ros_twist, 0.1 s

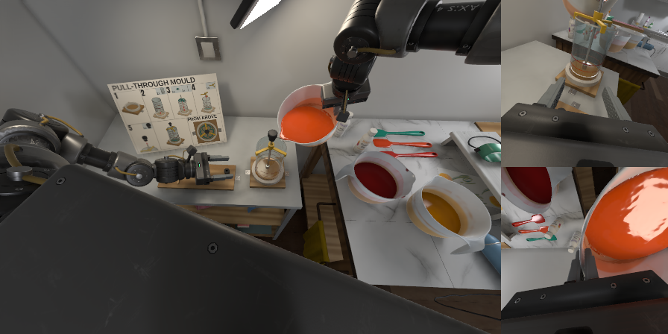R 636 -72 300, 40 -17 -90, -28 91 -30, 4. L 411 233 114, 56 -77 -31, -81 -58 0, 70. Base. Head 21 59. Camera 115 25 704, 48 19 -86, 36 -93 0

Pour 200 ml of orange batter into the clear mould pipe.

right_twist: {linear: {x: 0.000, y: 0.000, z: 0.000}, angular: {x: 0.00, y: 0.00, z: 0.00}}
right_gripper: {position: 0.000}
left_twist: {linear: {x: 0.000, y: 0.000, z: 0.000}, angular: {x: 0.00, y: 0.00, z: 0.00}}
left_gripper: {position: 0.070}
cmd_vel: {linear: {x: 0.000, y: 0.000}, angular: {z: 0.00}}
head: {pan: 0.00, tilt: 0.00}
